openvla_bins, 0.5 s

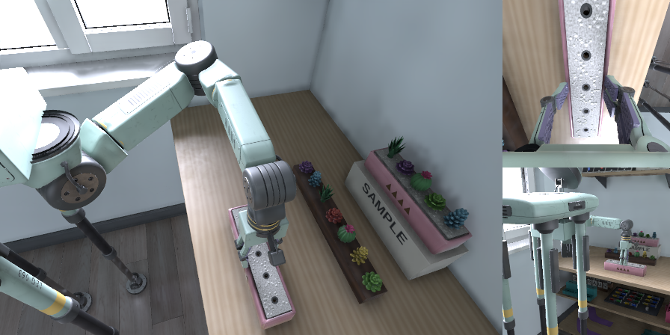R 17 189 616, -4 66 75, -95 21 -24, 61. Base. Camera 1423, 4 -66 -75

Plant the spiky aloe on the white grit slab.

167 79 122 102 129 113 112 128 128 128
